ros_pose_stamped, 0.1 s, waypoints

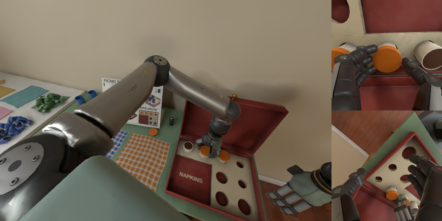R 419 -277 169, 2 0 -100, -89 46 -1, 85, tips 0 -52 145, 23 50 147, 0 50 147, -23 50 147. L 487 9 70, -1 1 -100, -14 99 1, 56, tips 0 39 144, 23 -26 146, 0 -35 146, -23 -26 147. Base. Head 32 46. Camera 124 40 681, 59 37 -72, 52 -85 0
right_pose: {position: {x: 0.4186, y: -0.2773, z: 0.1694}, orientation: {x: -0.518, y: 0.855, z: -0.003, w: 0.008}}
right_gripper: {position: 0.0847}
right_thumb: {thumb_x: 0.0000, thumb_y: -0.0520, thumb_z: 0.1452}
right_index: {index_x: 0.0230, index_y: 0.0504, index_z: 0.1470}
right_middle: {middle_x: 0.0000, middle_y: 0.0504, middle_z: 0.1467}
right_ring: {ring_x: -0.0230, ring_y: 0.0502, ring_z: 0.1470}
left_pose: {position: {x: 0.4871, y: 0.0088, z: 0.0701}, orientation: {x: 0.068, y: -0.998, z: -0.003, w: 0.002}}
left_gripper: {position: 0.0561}
left_thumb: {thumb_x: 0.0000, thumb_y: 0.0385, thumb_z: 0.1439}
left_index: {index_x: 0.0230, index_y: -0.0262, index_z: 0.1461}
left_middle: {middle_x: 0.0000, middle_y: -0.0353, middle_z: 0.1458}
left_ring: {ring_x: -0.0230, ring_y: -0.0263, ring_z: 0.1467}
base: {forward: 0.0000, left: 0.0000, turn_left: 0.000}
head: {pan: 0.551, tilt: 0.799}

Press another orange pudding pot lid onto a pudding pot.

right_pose: {position: {x: 0.4186, y: -0.2774, z: 0.1694}, orientation: {x: -0.518, y: 0.855, z: -0.002, w: 0.008}}
right_gripper: {position: 0.0848}
right_thumb: {thumb_x: 0.0000, thumb_y: -0.0524, thumb_z: 0.1452}
right_index: {index_x: 0.0230, index_y: 0.0507, index_z: 0.1470}
right_middle: {middle_x: 0.0000, middle_y: 0.0507, middle_z: 0.1467}
right_ring: {ring_x: -0.0230, ring_y: 0.0506, ring_z: 0.1469}
left_pose: {position: {x: 0.4870, y: 0.0088, z: 0.0694}, orientation: {x: 0.068, y: -0.998, z: -0.005, w: 0.001}}
left_gripper: {position: 0.0762}
left_thumb: {thumb_x: 0.0000, thumb_y: 0.0482, thumb_z: 0.1444}
left_index: {index_x: 0.0230, index_y: -0.0435, index_z: 0.1461}
left_middle: {middle_x: 0.0000, middle_y: -0.0455, middle_z: 0.1463}
left_ring: {ring_x: -0.0230, ring_y: -0.0450, ring_z: 0.1462}
base: {forward: 0.0002, left: -0.0002, turn_left: 0.000}
head: {pan: 0.548, tilt: 0.798}
